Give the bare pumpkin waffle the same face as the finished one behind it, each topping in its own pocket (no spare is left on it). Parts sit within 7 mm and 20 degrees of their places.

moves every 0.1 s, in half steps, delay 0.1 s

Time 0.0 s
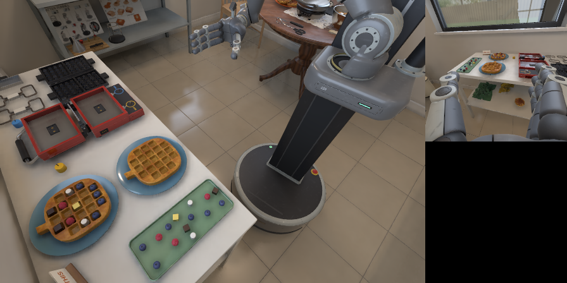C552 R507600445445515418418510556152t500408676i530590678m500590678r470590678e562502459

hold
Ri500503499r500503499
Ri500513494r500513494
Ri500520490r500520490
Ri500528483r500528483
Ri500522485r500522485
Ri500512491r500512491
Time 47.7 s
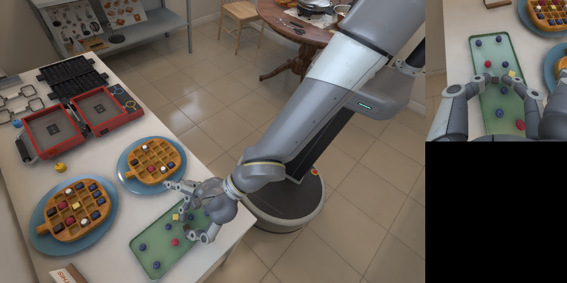C552 R491645297440576476455493589022t500477676i530625657m500522679r470624657e572506340

R499510502
hold
R501500498
Rt500504500m500495500
Rt500505500m500494500
Rt500505500m500494500
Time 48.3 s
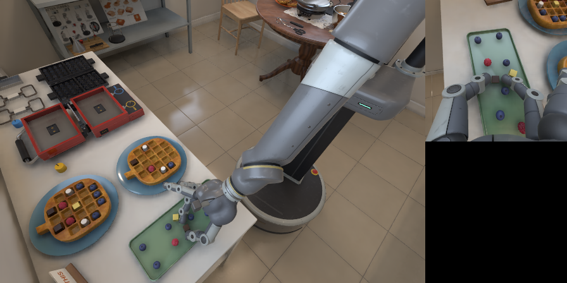C552 R491648297440576476455493589020t500477676i530625657m500521679r470624657e570508340

Rt500505500m500494500
Rt500502499i500499501m500496498r500500501
Rt500504498i500494505m500493496r500496504
Ri500493506r500493506
Rt500505499i500492506m500493498r500493506
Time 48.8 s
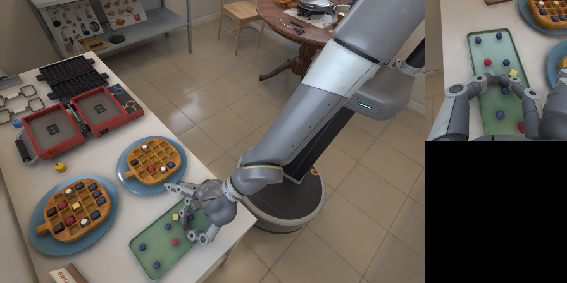C552 R491648297440576476455493589013t500480676i530623658m500517678r470624658e571508340

Rt500504499i500492506m500494499r500493506
Ri500493505r500493505
Ri500495504m500493498r500497502
R500498500
R500486500r500498501
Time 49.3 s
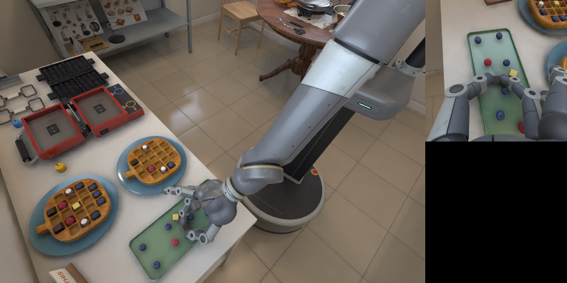C552 R491648297440576476455493589012t500481676i530612667m500516679r470613666e570508340

R499472502
R493456510501496498500
R482446523501494498500
R460450542500492500500
R444462559500490500500e450470576
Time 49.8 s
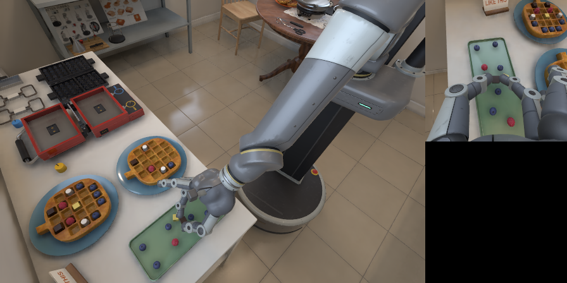C552 R489639299441576475453493588012t500481676i530611668m500516679r470611667e572501345

R436476568500488500500e441480581
R434486572500486500500e439490583
R434494574498486499500e438500584
R434498574498486499500t500504499r500499501e439506587
R434504574500486500500t500505498i500499500m500492497r500497502e441512588
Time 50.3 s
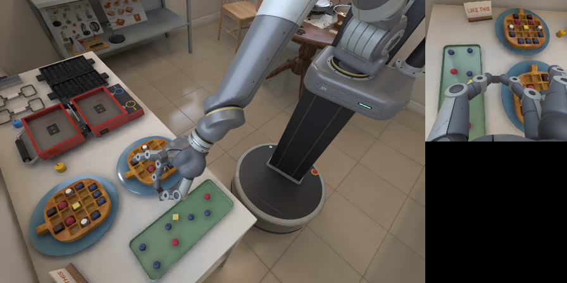C552 R472633317444576468443493582012t500481676i530611668m500516679r470611667e557497366

R435508570500486500500i500498501r500496502e443520589
R445514562498490499500i500497502r500496502
R455516550498492499500i500497502
R470518535500494500500
R483516519
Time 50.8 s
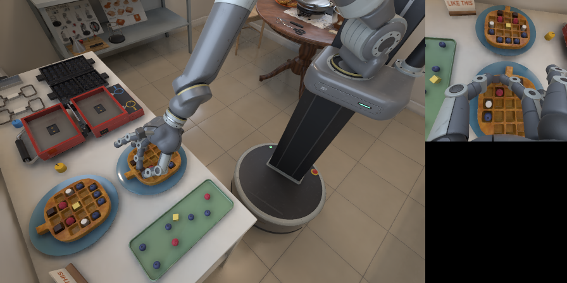C552 R456636335448576462435493576012t500481676i530608670m500516679r470607670e542502389

R493510506t500504499m500493498r500499501
Ri500501499r500501500
Ri500502499r500502499
Ri500503498r500503498
hold
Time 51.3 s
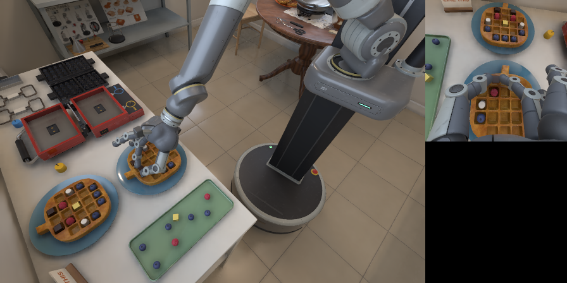C552 R454638338448576461434493575012t500481676i530608669m500516679r470608670e539505393

hold
R500512500
R501522498
R501520498
R500512500t500503499m500495498
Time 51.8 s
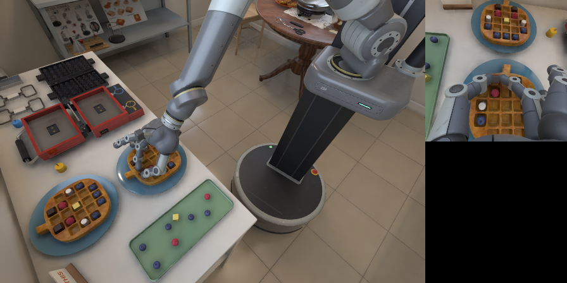C552 R454641337448576461434493575012t500481676i530610668m500516679r470610668e538507392

R500506500t500501500m500498500
R500502500t500499500m500501500
Rt500498500m500502500
Rt500496500m500503500
Rm500503500
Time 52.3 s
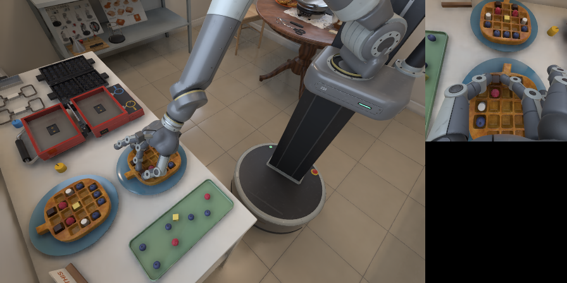C552 R454643338448576462434493575016t500479676i530610668m500518679r470610668e538508391

Rt500498500i500503498r500503498
Rt500500499i500509494m500501499r500509494
Ri500511492r500511492
Ri500510492r500510492
Ri500507494r500507494
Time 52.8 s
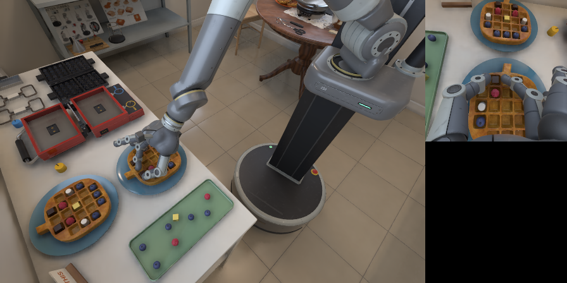C552 R454642338448576462434493575020t500477676i530617663m500520678r470617663e538508391

hold
hold
R500486500
R502472496500498500500t500499500i500501499m500501500r500501499
R512464483500494500500
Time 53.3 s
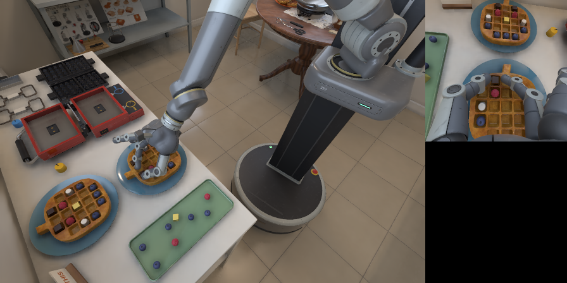C552 R454640337448576461434493575020t500477676i530624658m500521678r470624658e538507392

R523466466498488499500
R535478443496482498500
R545494430496476500500
R549504421496472500500
R546508422496472500500
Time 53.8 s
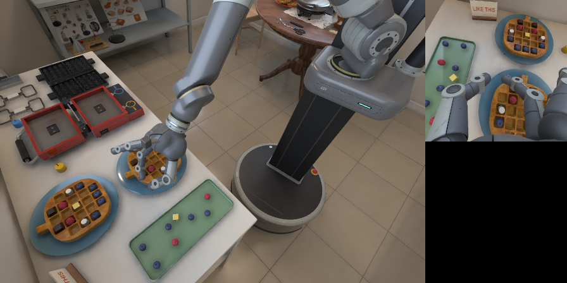C552 R461635326454575453424494565021t500477676i530625657m500521678r470624657e540504396

R546512424496472500500
R547516425496472500500
R541518435496478498500
R534520447496484498500
R524520465497490501500
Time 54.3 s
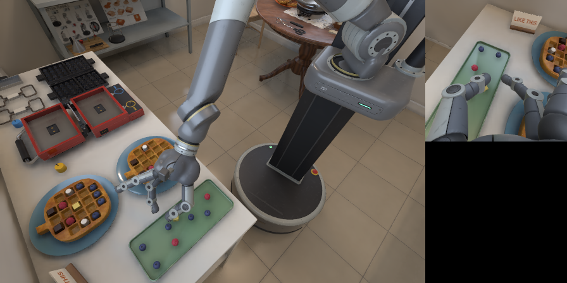C552 R475639303468574440410496543021t500477676i530625657m500521678r470624657e534512398

R516518478498494499500e494514484
R506510492e496510494
R500504500e497504501
Re499500502
hold
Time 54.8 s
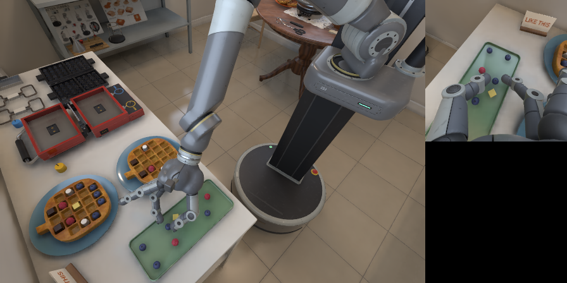C552 R478642299471573438408497540021t500477676i530625657m500521678r470624657e532516395

hold
R500512500
R500526500
R500530500
R500524500
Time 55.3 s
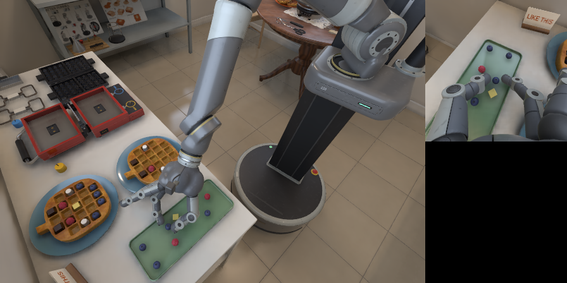C552 R478646299471573438408497540021t500477676i530625657m500521678r470624657e531517394

R499514502
R500508500
R500504500
hold
hold
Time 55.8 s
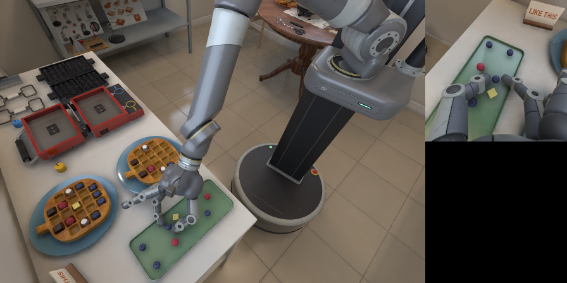C552 R478649299471573438408497540021t500477676i530625657m500521678r470624657e530520393

Rt500504500m500495500
hold
Rt500504500m500494500
Rt500504500m500494500
Rt500504500m500494500
Rt500501500m500497499
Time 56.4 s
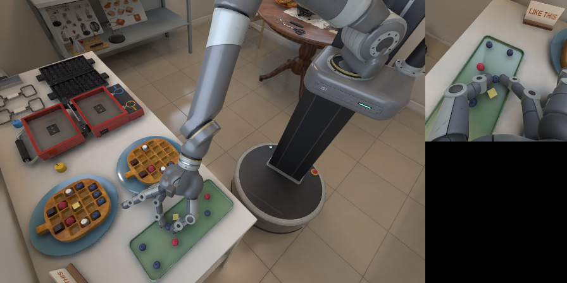C552 R478649299471573438408497540012t500481676i530625657m500516679r470624657e530520393

Rt500503499i500495504m500494497r500495504
Ri500493506r500493506
Rt500506498i500493506m500493497r500492506
Ri500492506r500492506
Ri500492506r500492506
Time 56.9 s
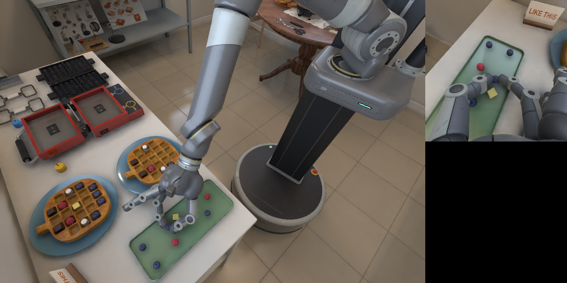C552 R478649299471573438408497540010t500481676i530618663m500514678r470617663e530520393

Ri500492506m500493498r500494505
Ri500492505r500493505
R500492500r500492505
R502478501i500496502r500494503
R502460510500504500500i500496502r500495503
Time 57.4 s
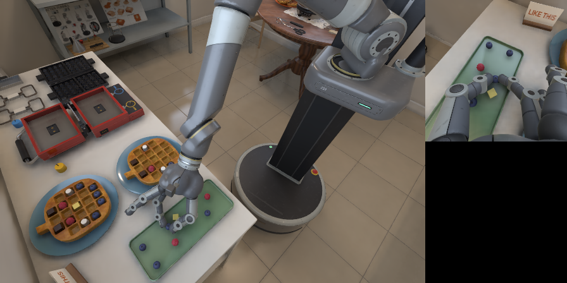C552 R478647299471573438408497540009t500482676i530606670m500514678r470606670e531519393

R501444524500514500500
R500444546500524500500
R501458574500532500500
R498472591500536500500
R496482592502538501500
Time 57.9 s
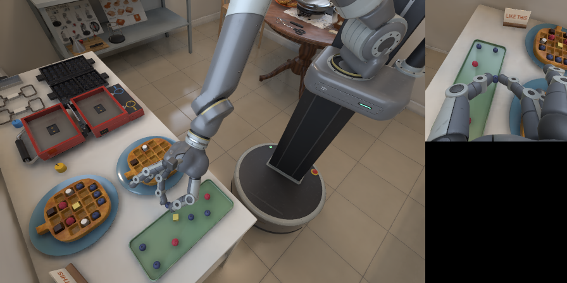C552 R478635313459573445418497558009t500482676i530603672m500514678r470603672e542503390

R496492590502538501500
R499498589502538501500
R497502592502538501500
R497506594500538500500
R496512590500536500500
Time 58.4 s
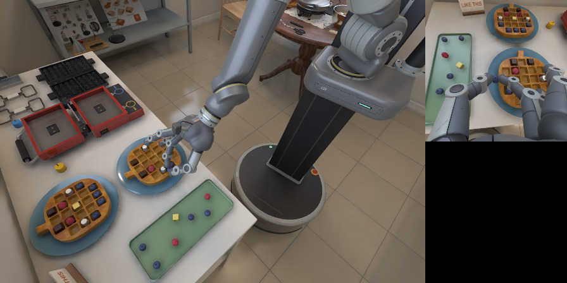C552 R477633338442573464444497583009t500482676i530603672m500514678r470603672e552493384

R498518582502530501500
R497520562502520501500
R498522540502512501500
R499518522e492510488
R500508504500502500500
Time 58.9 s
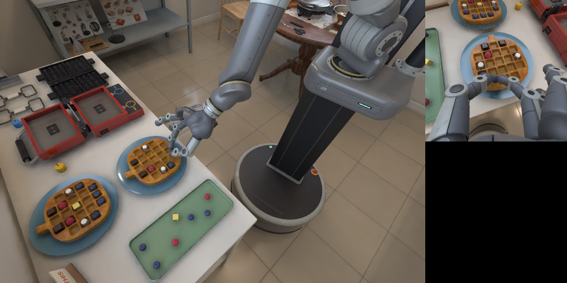C552 R476638356436573476462497593009t500482676i530603672m500514678r470603672e551494383

hold
hold
hold
R500512500
R500522500
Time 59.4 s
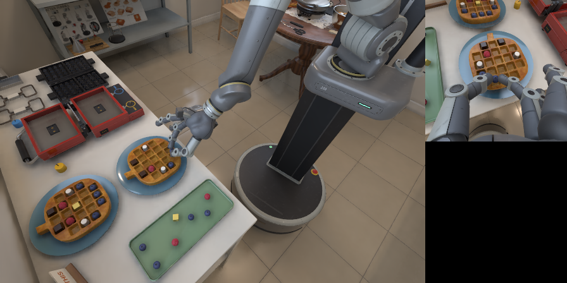C552 R476639357436573477463497593009t500482676i530603672m500514678r470603672e551495382

R500520500
R500512500t500504498m500495498
Rt500501499m500498499
Rt500499500m500501500
Rt500498500m500502500
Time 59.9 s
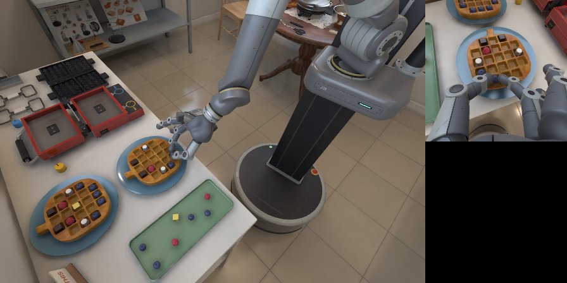C552 R476643357436573477463497593010t500481676i530603672m500515678r470603672e548498381

Rt500496500m500503500
Rm500503500
Rt500498500i500506497m500504500r500506496
Ri500513492r500513491
Rt500501500i500515490r500516489
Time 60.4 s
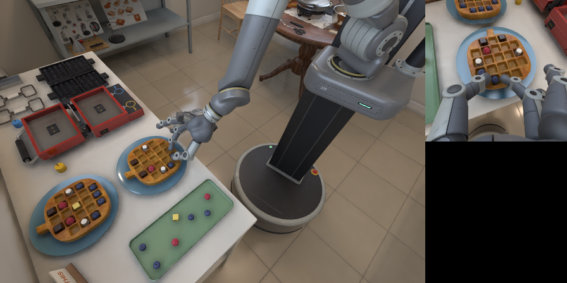C552 R476643357436573477463497593018t500478676i530606670m500519678r470606671e548498381

Ri500514490r500513491
Ri500509492r500509493
Ri500506495r500506495
hold
R500498500
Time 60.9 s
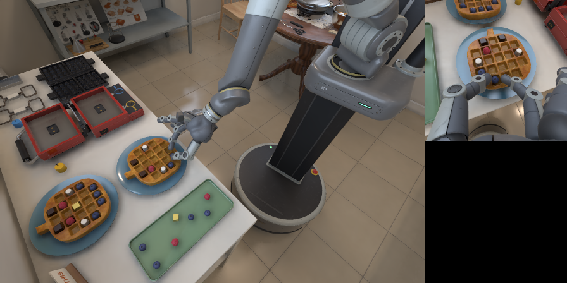C552 R476643357436573477463497593018t500478676i530622659m500520678r470622659e548498381

R500488500
R503474497t500498500m500502500
R515464485
R528462466
R542476446
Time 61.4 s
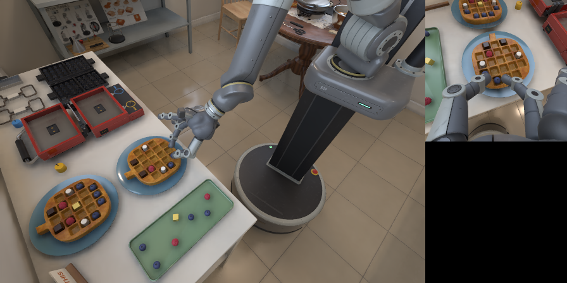C552 R478636354435573477463497593021t500477676i530624657m500522679r470624657e552494382

R557494433
R560502426
R562508426
R559512427
R558516429
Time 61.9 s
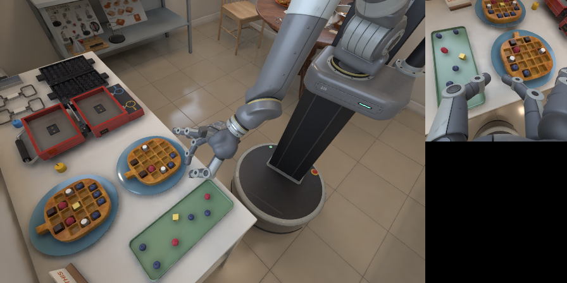C552 R492635337436573477463497593022t500477676i530624657m500522679r470624657e563491368

R553518438e533514442
R544520449
R529520467
R515518480
R506510492
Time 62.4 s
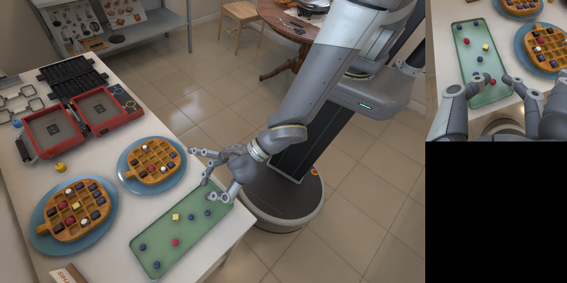C552 R506641322435573477463496593022t500477676i530624657m500522679r470624657e570495354

hold
hold
hold
R500514500
R502528501
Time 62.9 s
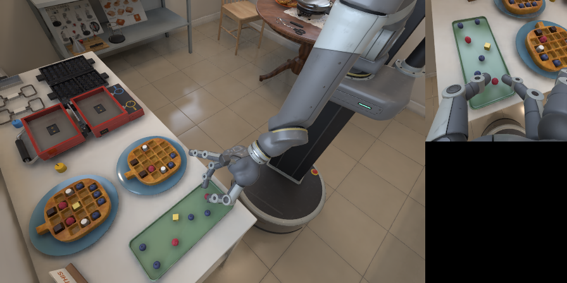C552 R506642321435573477463497593022t500477676i530624657m500522679r470624657e570496353

R500528500
R500524500
R500516500
R500510500
hold
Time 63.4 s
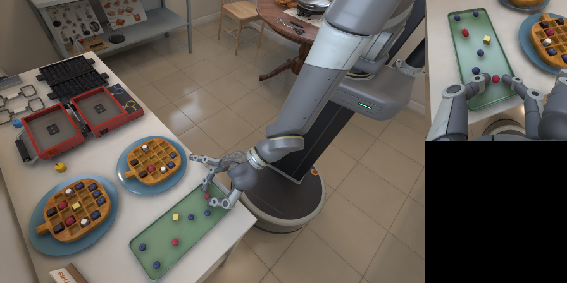C552 R506649321435573477463497593022t500477676i530624657m500522679r470624657e566501350

hold
Rt500504500m500495500
Rt500505500m500494500
Rt500505500m500494499
Rt500505500m500494499
Rt500501500m500496499
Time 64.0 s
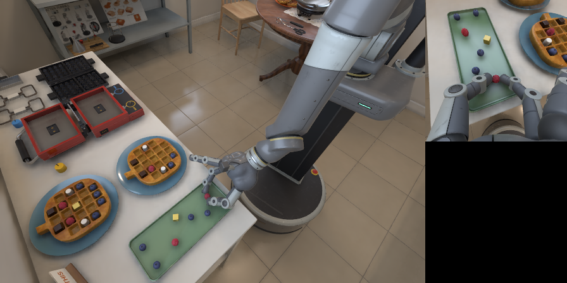C552 R506649321436573477463497593014t500480676i530624657m500518679r470624657e566502350

Rt500502499i500497502m500494498r500496504
Ri500495504r500493506
Rt500504498i500493505m500494498r500493506
Ri500492506
Rt500504499i500493505r500496503
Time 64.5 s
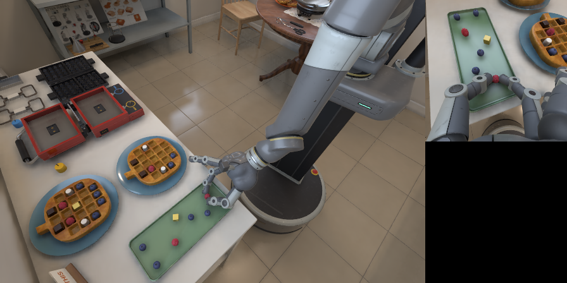C552 R506649321436573477463497593012t500481676i530620661m500516678r470619662e566501350

hold
R499498502i500496503
R499486502r500497502
R497472501
R491456507
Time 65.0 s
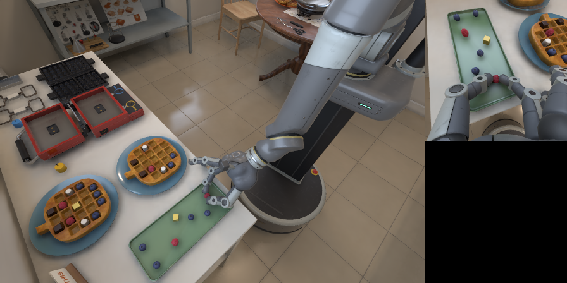C552 R506648321436573477463497593011t500481676i530612667m500516678r470615665e566500351

R477448514i500499501r500497502
R453452528
R433462539i500498501m500494498r500497502
R422474545
R419482546r500498501
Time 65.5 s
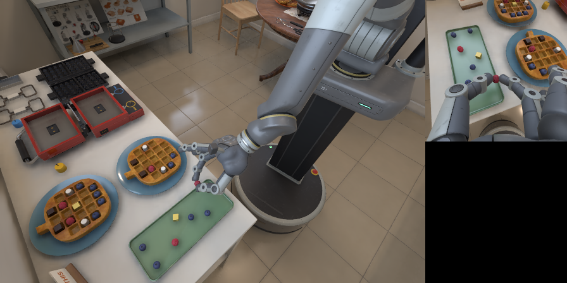C552 R498636326435573477463496593011t500481676i530611668m500516678r470611668e568492361

R418490545i500499501r500498501
R417496547
R419500548
R419502548
R419506548
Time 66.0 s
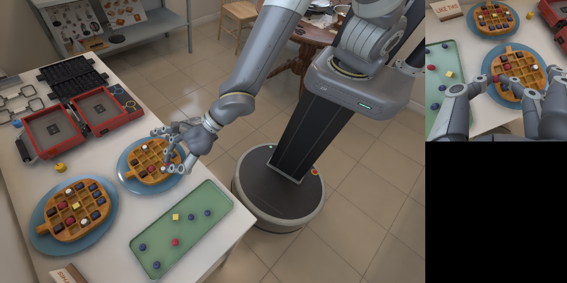C552 R473633340436573477463496593011t500481676i530608669m500516678r470608669e557493374

R420508544500500500500
R431512540
R445516533
R462518523
R479518513
